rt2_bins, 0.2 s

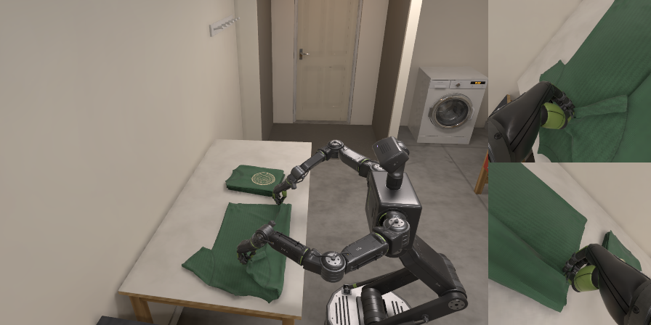R 546 -245 45, -4 0 -100, 100 0 -4, 0, tips 15 49 120, 24 57 125, 3 57 125, -13 53 122, -28 54 109. L 648 237 70, -4 2 -100, -94 34 4, 0, tips 15 -48 121, 19 -58 126, 4 -57 125, -12 -52 122, -27 -53 109. Base. Camera 401 1320 1201, 19 -85 -49, -98 -18 -6

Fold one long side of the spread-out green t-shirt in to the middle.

0 128 128 125 128 128 128 255 128 128 128 128 128 128 128 128 128 128 128 128 128 128 128 131 128 120 128 128 128 255 128 128 128 128 128 128 128 128 128 128 128 128 128 128 128 128 128 128
